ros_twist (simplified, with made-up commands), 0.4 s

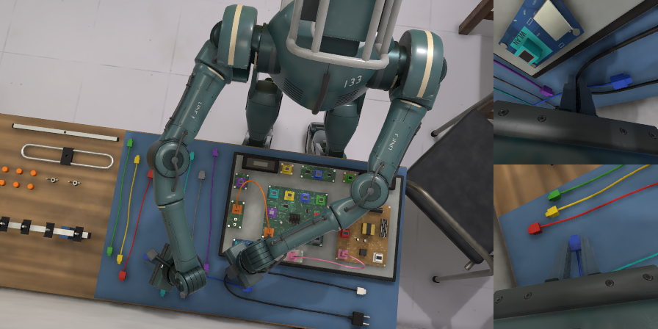R 574 -374 37, -16 -64 -75, -97 23 2, 17. L 580 -153 16, 26 -33 -91, 78 62 0, 4. Base. Camera 565 -121 1420, -21 -2 -98, -15 99 1

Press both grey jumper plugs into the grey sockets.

right_twist: {linear: {x: -0.003, y: -0.011, z: 0.008}, angular: {x: 0.00, y: 0.00, z: 0.00}}
right_gripper: {position: 0.000}
left_twist: {linear: {x: -0.001, y: -0.002, z: 0.095}, angular: {x: 0.00, y: 0.00, z: 0.00}}
left_gripper: {position: 0.000}
cmd_vel: {linear: {x: 0.000, y: 0.000}, angular: {z: 0.000}}
